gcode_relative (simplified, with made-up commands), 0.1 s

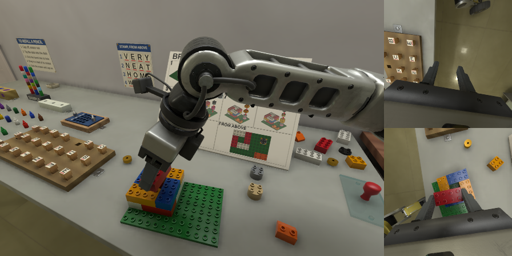R 376 67 103, 12 39 -91, 94 -34 -2, 62. L 340 380 122, 0 0 -100, -87 50 0, 44. Base. Head 0 30. Camera 130 0 336, 87 0 -50, 0 -100 0

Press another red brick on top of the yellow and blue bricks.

T1 G91 G1 X4.0 Y9.0 Z-7.6 A0.3 B-0.2 C1.5 S52.2
